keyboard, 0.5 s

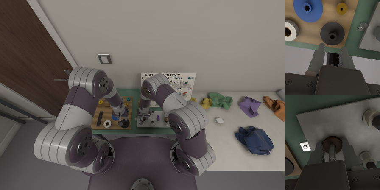R 9 812 339, -1 100 0, 100 1 -1, 39. L -140 725 302, 0 100 0, 100 0 0, 32. Base. Head 0 55. Camera 1689, 0 82 57, 100 0 0

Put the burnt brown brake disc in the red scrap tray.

R> r14 x39
